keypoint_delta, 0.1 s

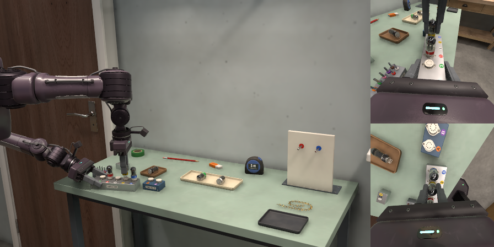R -253 575 1519, 0 100 0, -7 0 -100, 20. L -344 625 1535, 88 42 -23, -26 0 -97, 60. Camera 1489, -1 26 97, 100 5 0

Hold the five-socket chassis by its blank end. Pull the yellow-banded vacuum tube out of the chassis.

R499483502499501481501501521 L500504500500505510495505491
